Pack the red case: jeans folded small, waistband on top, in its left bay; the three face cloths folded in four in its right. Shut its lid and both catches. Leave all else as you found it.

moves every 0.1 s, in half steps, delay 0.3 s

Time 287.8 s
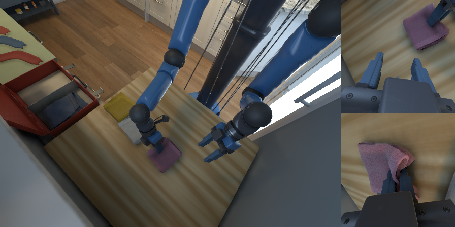C562 R508681294537586466437550559011e519629387 L548644284451581468485529595055e616642355

R499500501500500500495
R500498500500500500495
R504480496500502506500
R511460491499504513500
R513450488498504517500
R516450488498502517500
R518452486498502517500
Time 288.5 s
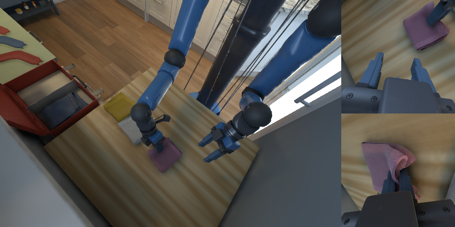C562 R509676293532588465436547560010e521630388 L548644284451581468485529595055e616642355

R519456485499504516500
R512474489499502510500
R503490497
hold
R500500500501500501500
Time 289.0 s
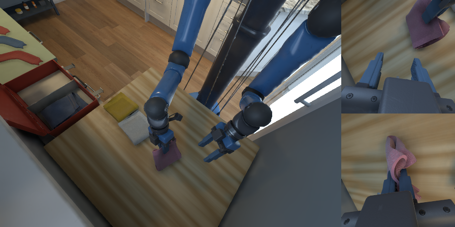C562 R513665290519591463431539561010e525629386 L548644284451581468485529595055e616642355

R500500500
hold
hold
hold
R508478494500504506500
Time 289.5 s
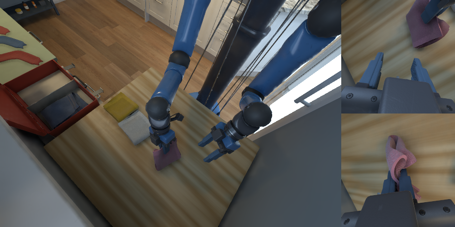C562 R513665290518591464431538561010e525629386 L548644284451581468485529595055e616642355

R515452489502512513500
R515432492504518520500
R508424500504524520500
R492424515501530514500
R476428532498534509500
R459438549496534507500
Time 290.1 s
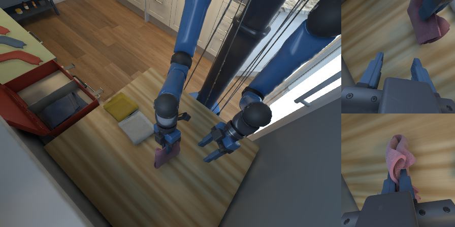C562 R516654288505593464434530569010e529628382 L548644284451581468485529595055e616642355

R449448557496534504500
R445462558493536502500
R445472558492534500500
R441478560492534500500
R437480562490534499500
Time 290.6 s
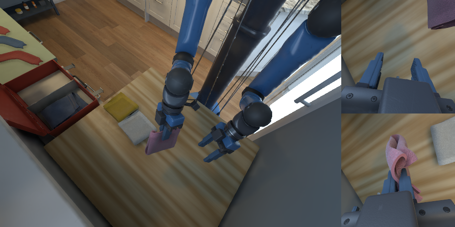C562 R506636299487592462456529585009e528630386 L548644284451581468485529595055e616642355

R432484568490534499500
R430488569491532498500
R440492559491528498500
R452496545493522499500
R473498524
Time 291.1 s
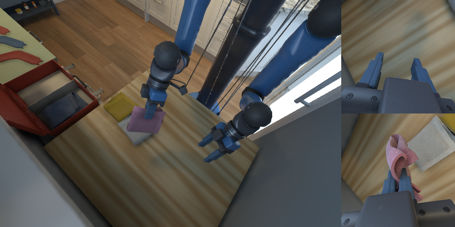C562 R489631317475588459484537591009e525634396 L548644284451581468485529595055e616642355

R492498506
R500498500500502500500
hold
hold
hold
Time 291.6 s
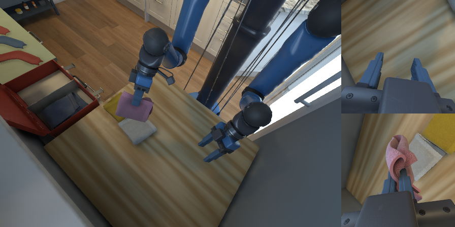C562 R481630325471587459495541591009e523636400 L548644284451581468485529595055e616642355

R500500500499502499500
hold
hold
hold
hold
hold
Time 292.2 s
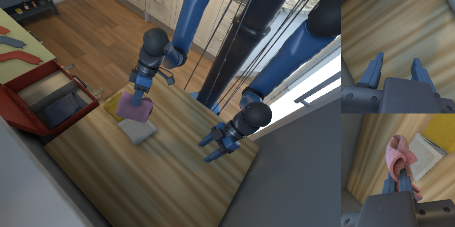C562 R481630325471587459496541591009e523636400 L548644284451581468485529595055e616642355

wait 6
B496495500
B490488500
B482480500
B476474500
B471468499
B469464499
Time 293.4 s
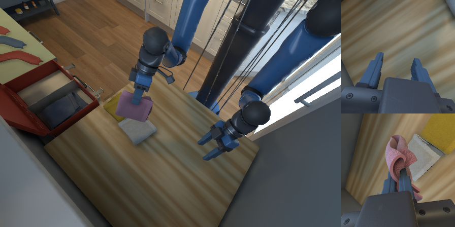C562 R480631330471587460496541591009e523636406 L547645289451581468485528595055e615642360

B467462499
B467463500
B469465500
B472467500
B476472499
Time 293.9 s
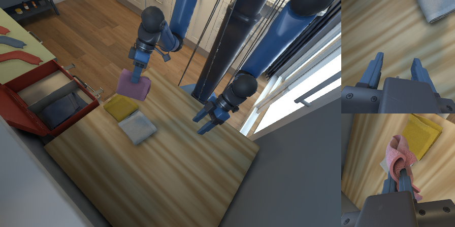C562 R476630357471587459496541591009e519636432 L543644316451581468486529595055e612642386

B481478499
B487486500
B494493500
B498496503
B500490510
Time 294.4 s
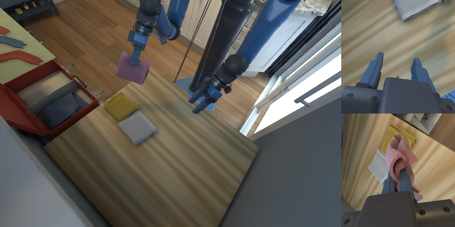C562 R473630376471586459496542591009e516636450 L540644335451581468486529595055e609642405

R500500497 B499480519
B499470528
B498462536
B498455542
B498449547
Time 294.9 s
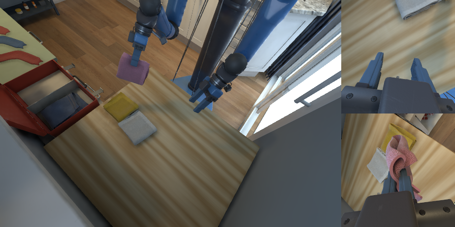C562 R473630374473587458491541591009e511636452 L542645337453581466481528594055e606642411

B499446552
B500444555
B500442556
B500442556
R500500500499498501500 B499444554
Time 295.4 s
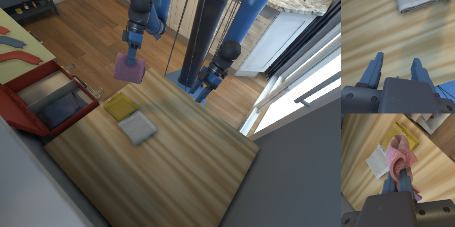C562 R470630374480587454478541588009e497636456 L544644348459581458466529589055e597642429

B499448550
B499453546
B499460540
R501500499501498501500 B499467532
B499475524
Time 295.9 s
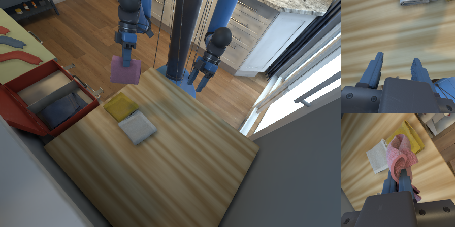C562 R465630371490586450459542581009e473636457 L543644362469581450447529580055e576642455

R503498500500498500500 B499484516
hold
hold
hold
hold
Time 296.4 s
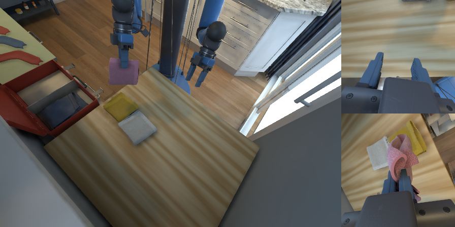C562 R464630370495587450452542577009e465636455 L542644367474581448441529575055e567642462

hold
hold
hold
hold
hold
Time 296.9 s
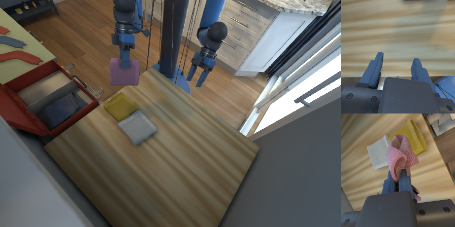C562 R465630370495587450452541577009e465636455 L543644366473581448441529575055e568642462

hold
hold
hold
hold
hold
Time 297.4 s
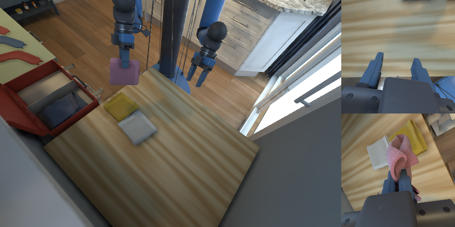C562 R465630370495587450452541577009e465636455 L543644366473581448441529575055e568642462

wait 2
R500500500 L500502500
R500510500e500512500 L500510500e500512500
R500528500e500528500 L500526500e500528500
R500542500e500540503 L500540500e500540503
R500546500e500542503 L500546500e500542503
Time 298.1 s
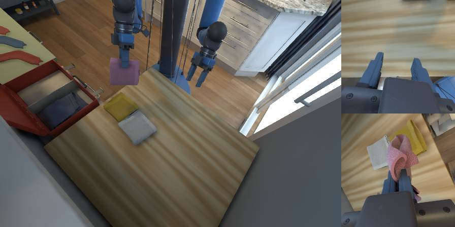C562 R465630370495587450452541577009e465637455 L543645366473581448441529575055e568643462

R500542500e500542500 L500542500e501542501
R500530503e500538494 L499532501e498540496
R500512503
R500502500
hold
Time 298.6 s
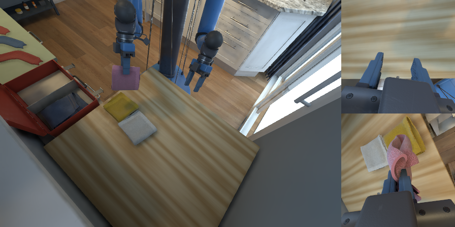C562 R465642370495587450452541577009e465648456 L543656366473581448441529575055e568654462

L501502501
hold
hold
hold
R479498500500506500500
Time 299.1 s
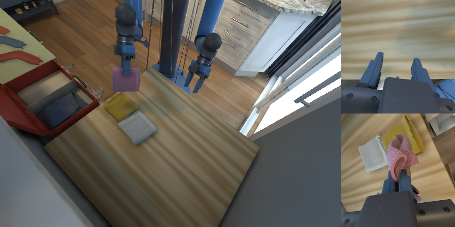C562 R465643370495587450452541577009e465648455 L543657367473581448441529575055e568655462

R455498500500512497500
R431500500500518497500
R412502499500524497500
R405502501500528497500
R405500501500530497500
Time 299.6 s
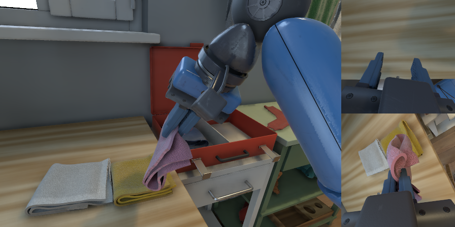C524 R504544328461587530591542498009e576550283 L459558256468581549595529515055e530557188

R546502580496530501500
R548502578496528501500
R548502578498528502500
R548504578498530502500
R548504578496530501500
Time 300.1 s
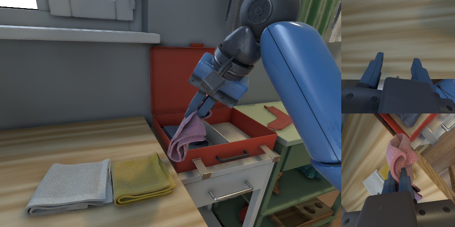C524 R516545350468587537587543474009e578548291 L459558256468581549595529515055e530557188

R548502578495528503500
R550502579497526505500
R551504577496524507500
R551504575496524507500
R553504575496524507500
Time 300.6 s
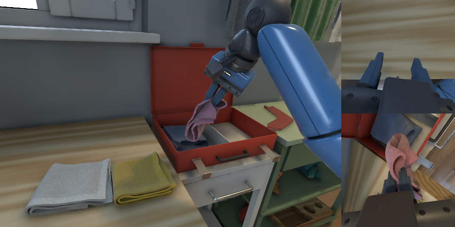C524 R530546372476588540576543451009e581546300 L459558256468581549595529515055e530557188

R553504575498524508500
R553506575498524508500
R551506575496524507500
R549506574496524507500
R544508577496524507500
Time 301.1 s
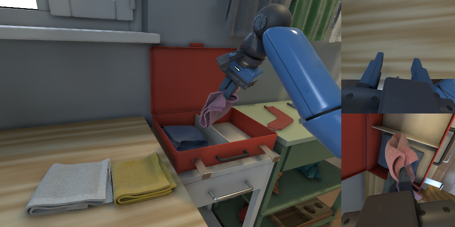C524 R545548393479588543560546435009e585542310 L459558256468581549595529515055e530557188

R542510579498524508500
R538512580498522508500
R532514577498520508500
R525514565499518506500
R518512549499514504500
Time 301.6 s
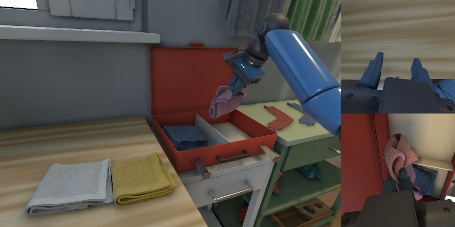C524 R557550414482588544542547422009e589534322 L459558256468581549595529515055e530557188

R508506526500508502500
hold
hold
hold
R498500500500502502500
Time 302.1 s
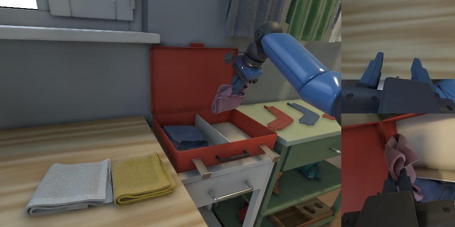C524 R563554428484588544531547417009e590529329 L459558256468581549595529515055e530557188

hold
hold
R500498500500502500500
hold
hold
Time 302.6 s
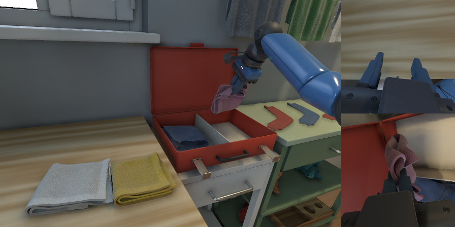C524 R562554428484588544530547417009e590529329 L459558256468581549595529515055e530557188

hold
hold
R499510512
R497522524
R493536533
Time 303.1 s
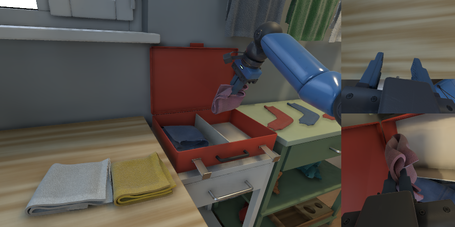C524 R562554428484588544530547417009e590529329 L459558256468581549595529515055e530557188

R492546535498502500500
R495550530
R497552524
R497554514
R499552506
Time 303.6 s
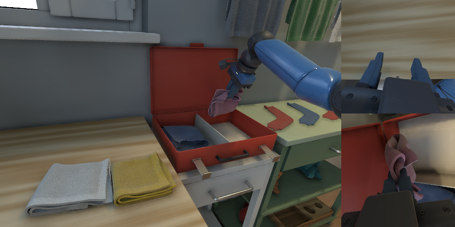C524 R561561434485589543530546416009e589524333 L459558256468581549595529515055e530557188

R502554498
R505554489
R510546472
R515536458502500502500
R518536455503500503500
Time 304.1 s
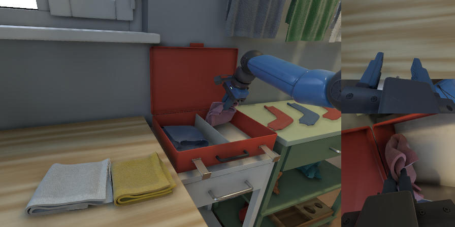C524 R561578437485589543530546416009e589523334 L459558256468581549595529515055e530557188

R515540460
R512544466502502500500
R510546472504502501500
R507542479
R505532487502500502500
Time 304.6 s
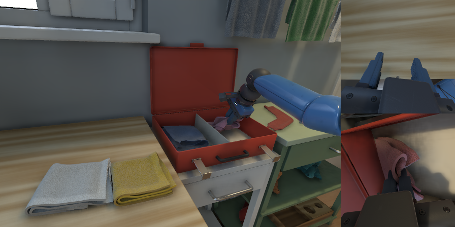C524 R565589427484588545530548417009e593536322 L459558256468581549595529515055e530557188

R501516494
hold
hold
hold
hold
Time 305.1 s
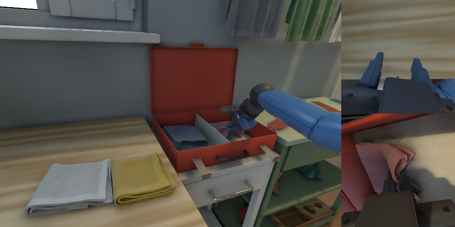C524 R566596423483586547529550419009e594539318 L459558255468581549595529515055e530557188

hold
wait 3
R503506495496500499511
R504504491491500496523
R505502489485502495500
R505500487483502494530
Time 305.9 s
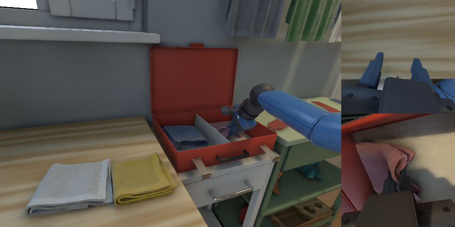C524 R566596423483587547530550419009e594539318 L459558255468581549595529515055e530557188

R505494489481500494500
R505494487479500491512
R505494487477500491500
R503496484477500493507
R505494487483500494500
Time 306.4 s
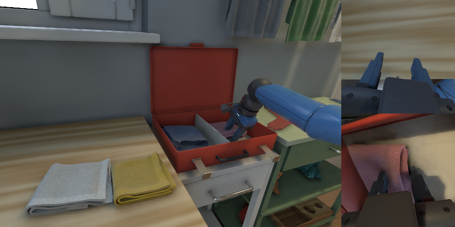C524 R567596420488594532532534412055e593535323 L459558256468581549595529515055e530557188

R505494489487500495500
R501486494493500496500
R501478496
R500466492502498500500
R498456489506498501500
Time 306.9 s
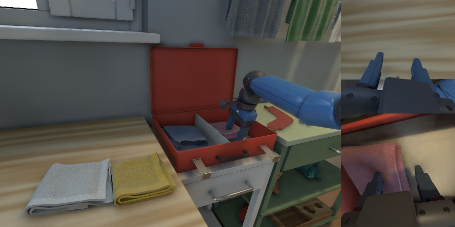C524 R568594416493598518533519408062e591529328 L459558256468581549595529515055e530557188

R497452487508498502500
R497450487507498504497
R499450487507496504497
R499454487506496501500
R498472491
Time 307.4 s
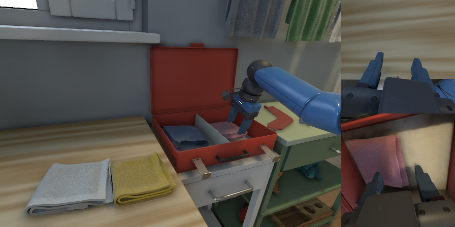C524 R567582414492597523534525409062e592534323 L459558256468581549595529515055e530557188

R498490498
R500500500500500500500
hold
hold
hold
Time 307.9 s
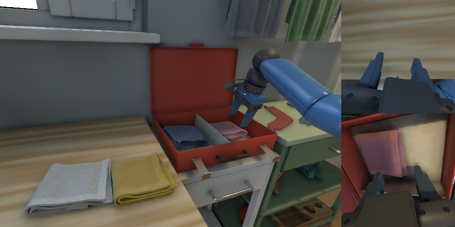C524 R567576412491596526536527411059e592536321 L459558256468581549595529515055e530557188

hold
hold
R502498502
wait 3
R499496496502492498500
R496494491503484495500
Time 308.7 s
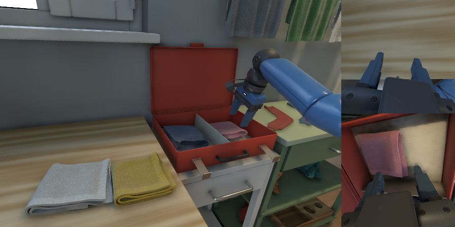C524 R567576412491596526536527411059e592536321 L459558256468581549595529515055e530557188

R493492486504478491500
R491488484506472489500
R492488482506468489500
R492490482506468489500
R491488484507468487500
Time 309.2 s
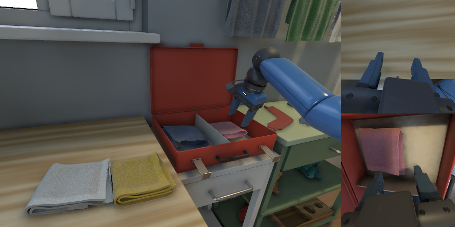C524 R566574410492596528551528419059e591538319 L459558256468581549595529515055e530557188

R491488484507468487500
R491488484506468489500
R491488484506468489500
R492490482506468489500
R490490481506468489500
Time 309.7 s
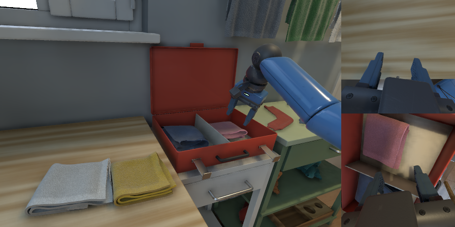C524 R564571405494595532576525441059e591541314 L459558256468581549595529515055e530557188

R489488483507468487500
R491488484507470487500
R493490486506476491500
R494492490503482495500
R497496493501490496500
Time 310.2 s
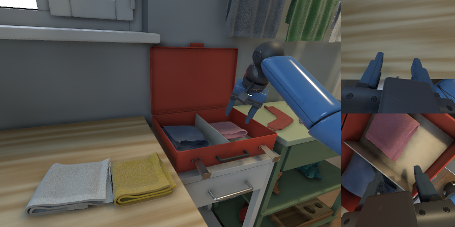C524 R561568400494593536593518468059e590543310 L459558256468581549595529515055e530557188

R500500498500496498500
hold
R500500500
R497498497
R483494482498494500500
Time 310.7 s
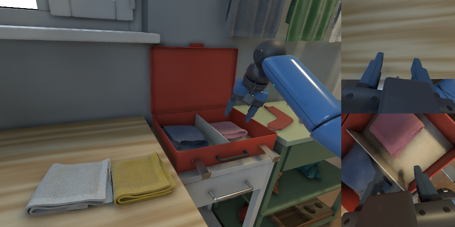C524 R560567399494593537596516477059e590544308 L459558256468581549595529515055e530557188

R469490466496488499500
R452486450494482499500
R438484439492478498500
R431488433490478498500
R431492433490476500500
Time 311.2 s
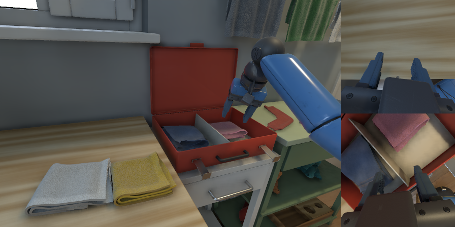C524 R554565392491594534598515485059e588545306 L459558256468581549595529515055e530557188

R432496436490476500500
R432498438492476498500
R429500439490478500500
R429502441487478501500
R427508443487480503500
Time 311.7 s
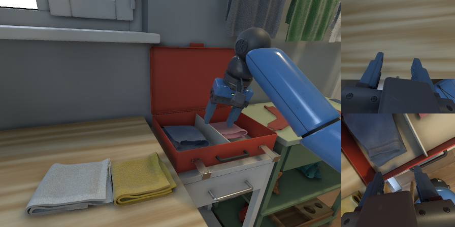C524 R534563375486596524599513506059e581545302 L459558256468581549595529515055e530557188

R427514441485482503500
R429520441483484504500
R429526443485484505500
R428532445485482505500
R430534448485482505500
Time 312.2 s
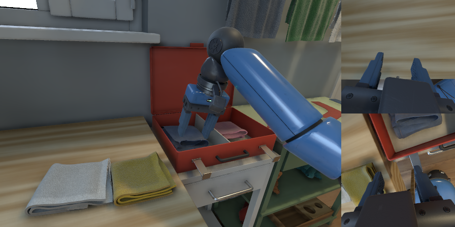C524 R514566359481598508596517521059e574543301 L459558256468581549595529515055e530557188

R442530458487486503500
R455524470491490502500
R477512483
R495502497498498502500
hold
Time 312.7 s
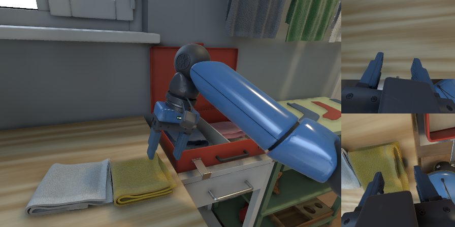C524 R497575346479597493592523532059e567540300 L459558256468581549595529515055e530557188

R502500500
R500500500
hold
R498508498
R497524495
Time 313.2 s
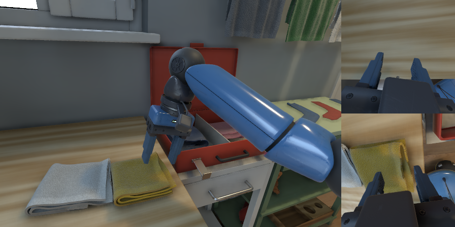C524 R496575346478597492591523533059e567540300 L459558256468581549595529515055e530557188

R495536495
R497540497
R498530498
R500514498
R498504500500500500495
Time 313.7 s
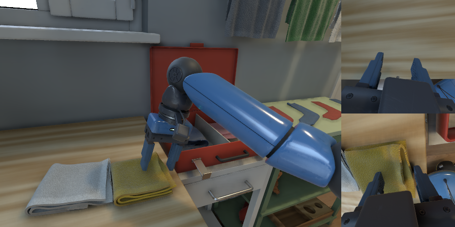C524 R495582345478597492591523533059e567541299 L459558256468581549595529515055e530557188

R495504497499500504500
R491504496498500508488
R491502496496500507500
R490502498495500511490
R490502498495500513490
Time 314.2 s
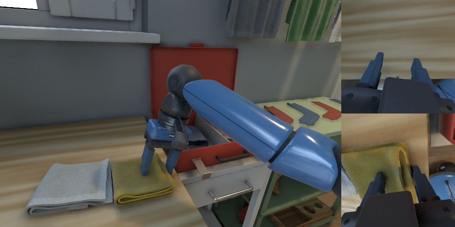C524 R495584345476597492591526533047e568541298 L459558256468581549595529515055e530557188

R492502498495500515492
R491502496494500517500
R493502496493500521493
R491504496491500523500
R490502498492500519494
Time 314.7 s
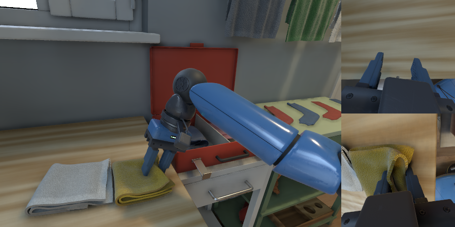C524 R492584344464592487587538531030e571543298 L459558256468581549595529515055e530557188

R490502498
R490500498500500502490
R492496498500500500490
R497498497500500500494
R498500500500500500494
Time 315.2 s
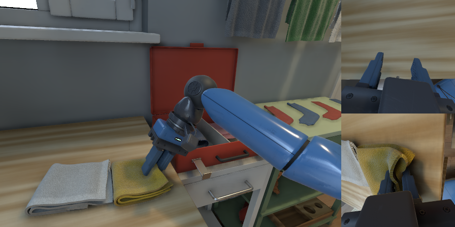C524 R491583343453587483581550529014e574545297 L459558256468581549595529515055e530557188

R500500500500500500494
R500500500500500500494
R498500500500500500494
hold
R500500500
hold
